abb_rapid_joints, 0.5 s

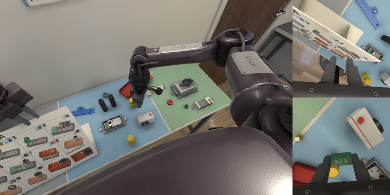R joints 78 41 -97 100 -74 -12 96, 455 -156 113, 3 3 -100, -78 62 -1, 41. L joints 131 49 -126 114 -77 23 0, 440 237 317, -1 0 -100, 50 -87 0, 19. Torso joints 871. Base. Camera 119 -30 716, 49 -23 -84, -43 -90 0
T_ROB_R: MoveAbsJ [77.8,40.7,-97.4,99.7,-73.6,-12.5,95.9], vmax, fine, tool0;
T_ROB_R: g_MoveTo 40.8;
T_ROB_L: MoveAbsJ [131.3,49.1,-125.8,114.5,-76.8,22.6,-0.4], vmax, fine, tool0;
T_ROB_L: g_MoveTo 19.3;
Set_torso [871.1];
Set_base [0.0,0.0,0.0];

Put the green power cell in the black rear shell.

T_ROB_R: MoveAbsJ [81.6,14.2,-103.6,86.7,-71.8,-7.3,86.5], vmax, fine, tool0;
T_ROB_R: g_MoveTo 31.1;
T_ROB_L: MoveAbsJ [131.5,49.2,-125.8,114.6,-76.9,22.6,-0.4], vmax, fine, tool0;
Set_torso [870.2];
